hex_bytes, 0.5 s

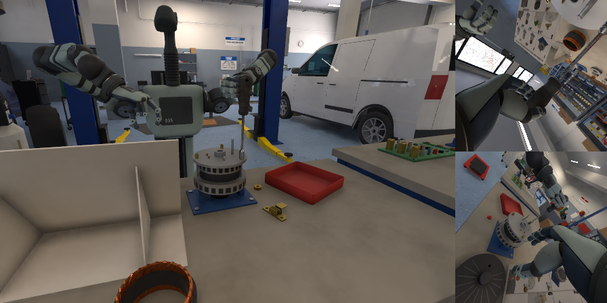R -236 141 660, 21 98 -3, 97 -21 -11, 57, tips 13 5 105, 20 75 106, 5 74 106, -8 34 55. L 40 52 622, 42 4 -91, 91 -2 42, 26, tips 14 -18 104, 17 -57 105, 4 -57 105, -10 -57 102. Base. Camera 384, 0 33 95, 100 -1 0

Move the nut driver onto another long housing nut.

8047FB7FC8008008004B48008008008008008008008008008008008008107F280B4188167EEDB4800800800800800800800800800800800800800800800
